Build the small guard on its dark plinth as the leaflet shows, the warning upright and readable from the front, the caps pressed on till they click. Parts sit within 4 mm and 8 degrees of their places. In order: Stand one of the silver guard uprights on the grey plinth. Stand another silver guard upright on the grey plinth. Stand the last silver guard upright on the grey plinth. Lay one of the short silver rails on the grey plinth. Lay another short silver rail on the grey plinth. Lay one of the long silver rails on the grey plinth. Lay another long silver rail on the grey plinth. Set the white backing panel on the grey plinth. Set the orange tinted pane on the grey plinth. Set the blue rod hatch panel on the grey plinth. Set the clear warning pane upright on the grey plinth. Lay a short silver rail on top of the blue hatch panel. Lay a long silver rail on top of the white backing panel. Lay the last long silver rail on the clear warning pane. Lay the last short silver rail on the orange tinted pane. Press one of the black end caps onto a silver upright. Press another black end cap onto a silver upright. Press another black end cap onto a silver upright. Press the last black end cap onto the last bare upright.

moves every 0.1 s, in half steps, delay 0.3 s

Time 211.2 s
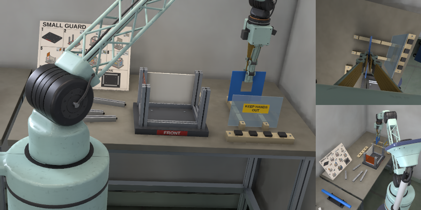C526 R613677703501600501517501402003e538542628

R449456472496464502500
R447456471498464503500
R447456471498464503500
R449456472498464503500
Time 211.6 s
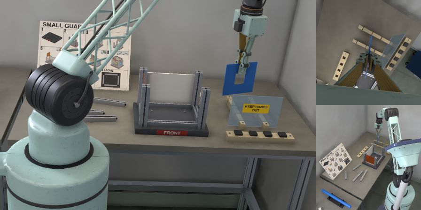C526 R602667697502600501543500410003e529529622

R448456473496464502500
R449458472496464502500
R449460472498464503500
R449462472498464503500
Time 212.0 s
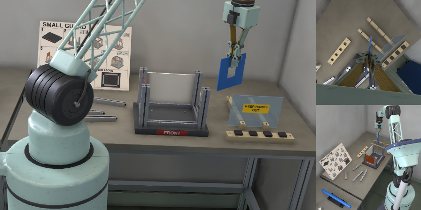C526 R591658690502600501566500425003e520517614

R449464472498464503500
R448464473498464503500
R449468472498464503500
R447472471496464502500
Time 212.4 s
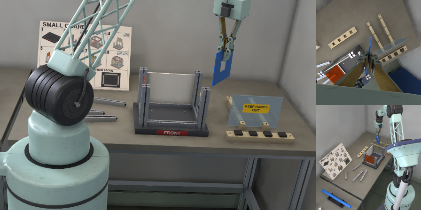C526 R580649684502600502584499446003e511508607

R447476471496464502500
R448476473498464503500
R451478473498464503500
R451480473498466503500
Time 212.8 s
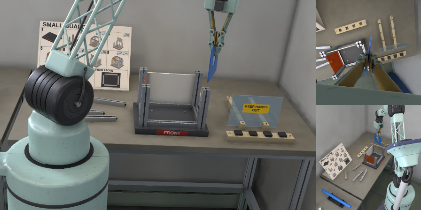C526 R569643678502600501596499471003e502500600

R456486476498470503500
R462492481499474502500
R475504487499482502500
R484516491498490503500
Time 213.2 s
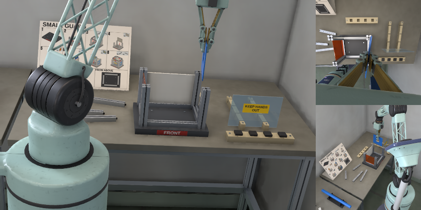C526 R558638672501600501600499497003e494494593

R495522497
R500516500499498502500
hold
hold
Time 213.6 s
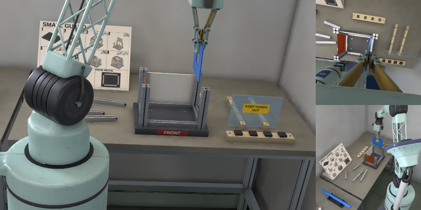C526 R553640669500600500600500509003e490492591

hold
hold
hold
hold
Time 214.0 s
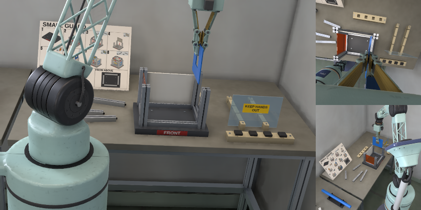C526 R553641669500600500600500509003e491492592

hold
R516500501
R530502502
R537506504
R530510502
R517512500
R504516501
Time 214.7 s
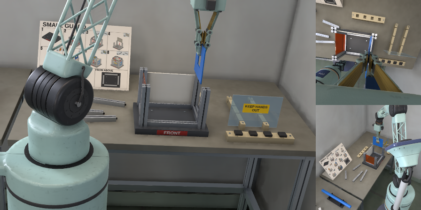C526 R556641669500600500600500509003e493493593

R500514500
R500512500
R500506500
hold
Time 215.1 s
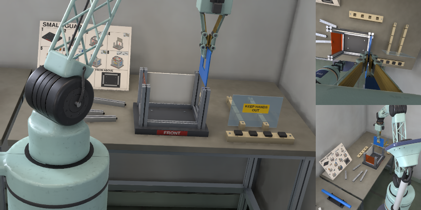C526 R560644670499600500600501509003e497495595

hold
R500514500
R500532500
R500556500
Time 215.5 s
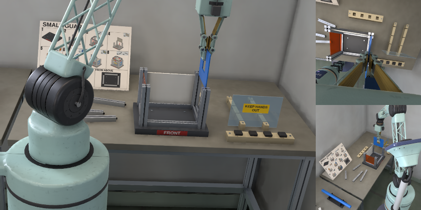C526 R560646670500600500600500509003e497496595

R500572500
R502580501
R500578500
R501576498
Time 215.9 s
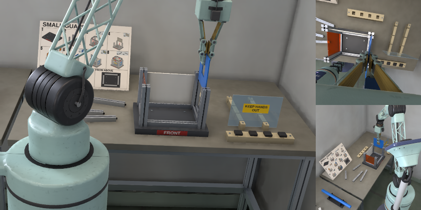C526 R560653670500600500600500509003e499498598

R501574498
R500560500
R500544500
R500526500
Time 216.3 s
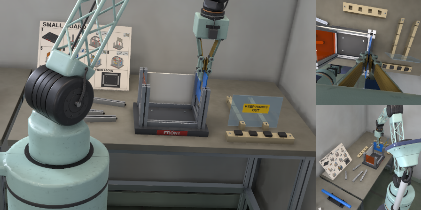C526 R561670670499600500600501509003e506504605

R500522500
R500516500
R500512500
hold
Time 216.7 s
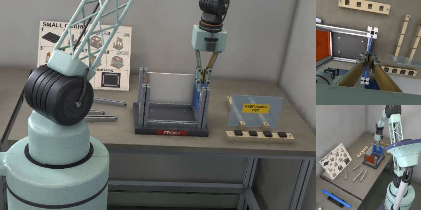C526 R561680670499600500600501509003e510508610

hold
R500502500500500500518
hold
hold
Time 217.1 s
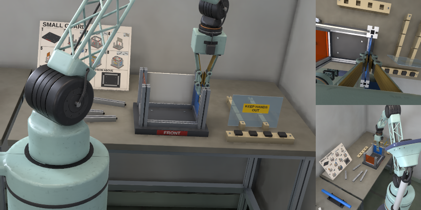C526 R561683670500600500600500509003e511510611

hold
hold
hold
hold
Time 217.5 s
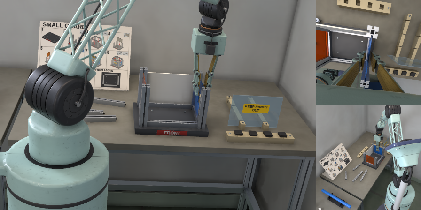C526 R561683670500600500600500509020e511510611

hold
R500484500
R500466500
R503440500500502500500
R508428499500506500500
R521434498500516500500
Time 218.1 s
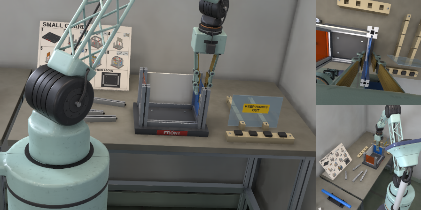C526 R561681670500600500600500509024e510509610

R536452498500528500503
R547474499499534502500
R548486497499536502500
R548494497498536499500
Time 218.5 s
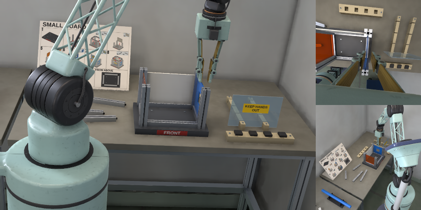C526 R564667669501600501600499500024e506503604

R548496497498536499500
R547494499500536500500
R547496499501536498500
R548496497500536497503
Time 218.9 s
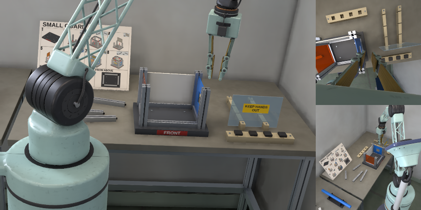C526 R574664669500600500596500474027e510505603

R548496497500536497500
R547500499500536500500
R547502496501534498500
R548504497500534497500
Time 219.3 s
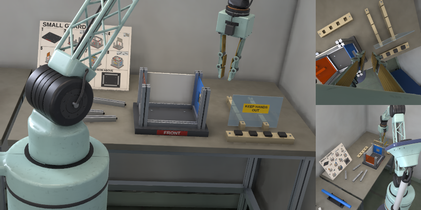C526 R585663669500600500585500448027e516508603

R546506498500536497500
R547512499500536497500
R547512496501536498500
R548512497501536498500
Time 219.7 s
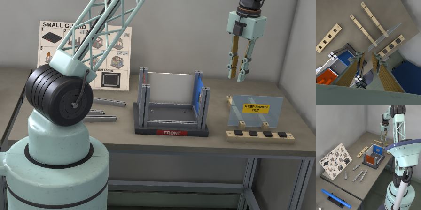C526 R595663668500600500568500427030e522511603

R547512496501536498500
R547510499500534497500
R546512498500534497500
R547514499501536498500
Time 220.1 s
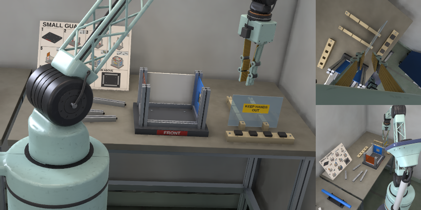C526 R605666668499600500546500411030e529516604

R546514498501534498500
R537522496501526498500
R524528500500518497500
R513524499500510497500
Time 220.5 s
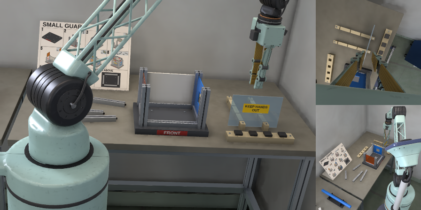C526 R615668667499600500520500402030e535522605

R504516501
hold
hold
hold
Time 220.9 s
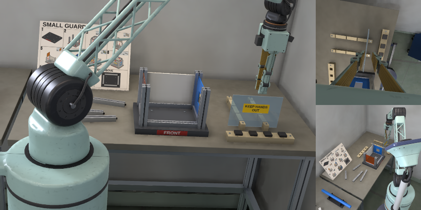C526 R620674667499600499508499400030e540527607

hold
R498508510500500500494
R497518518
R500532517
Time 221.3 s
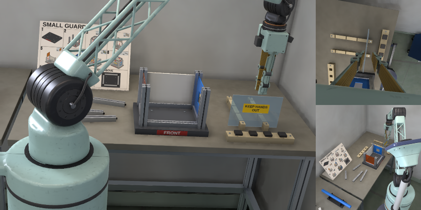C526 R620674667500600500508500400030e540527607

R500542510
R499550504
R500552500
R501544498
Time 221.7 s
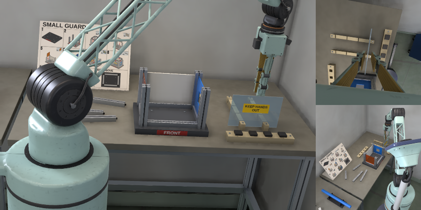C526 R620679670500600499509499400024e541529609

R500538500
R500524500
R498514499
R498506499
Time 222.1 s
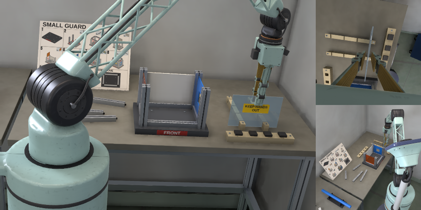C526 R620689670500600499508499400024e544534612

hold
hold
R500500500500500500476
hold
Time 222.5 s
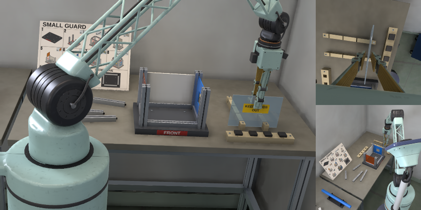C526 R619692670500600500508500400024e545536613

hold
hold
hold
hold
hold
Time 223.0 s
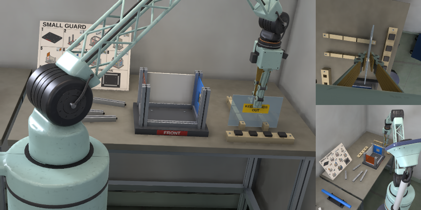C526 R619692670500600500508500400005e545536613

hold
R500488500
R500476500
R500462500
R497454500
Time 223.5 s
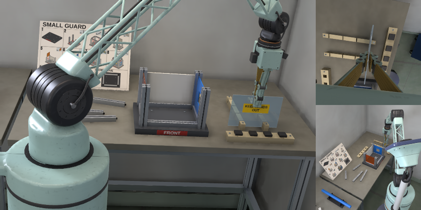C526 R619692670500600499508499400003e545536613

R485434497
R467416494
R451408490
R441408490
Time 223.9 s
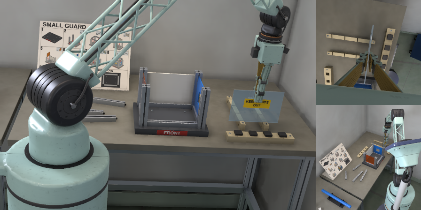C526 R619685670500600499508499400003e543532611

R435410489
R430410488
R426418487
R418428484
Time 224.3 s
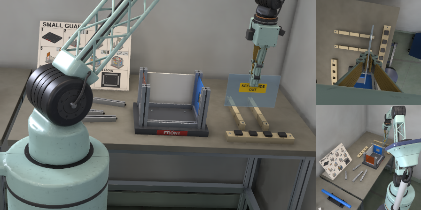C526 R610666668502600501508501400003e531519605

R407442483
R398456482
R395472483
R392480480
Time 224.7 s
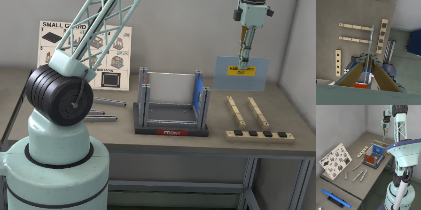C526 R594649665502600501508500400003e516505597

R390484479
R390486479
R391486482
R392486483
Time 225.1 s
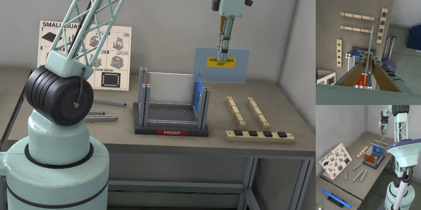C526 R572642661502600500508500400003e499494590

R399488483
R411492484
R436504487
R461516492
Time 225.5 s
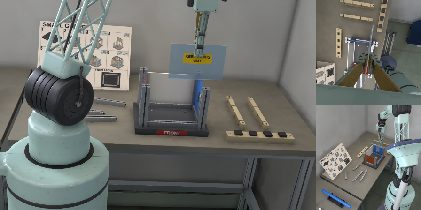C526 R548639657502600500508500400003e484487582

R484520499
R493516500
hold
R500502500
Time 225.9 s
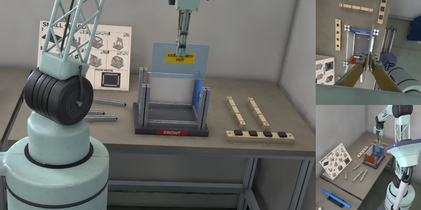C526 R534639654502600500508500400003e477484578

hold
hold
hold
hold
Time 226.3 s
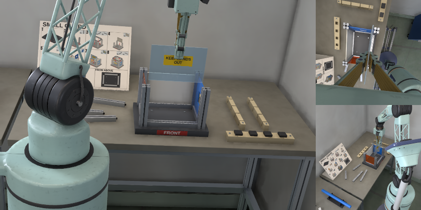C526 R533641654500600500508500400003e478484579

hold
R501500484
R502502470
R502504465
R502508470
R503514482
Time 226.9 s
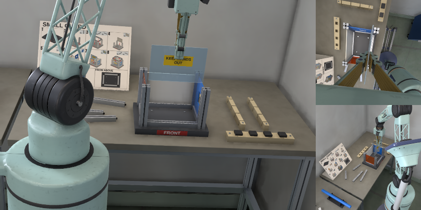C526 R533642653500600499509499400003e478484578

R501514496
R499514502
R498512499
R500508500
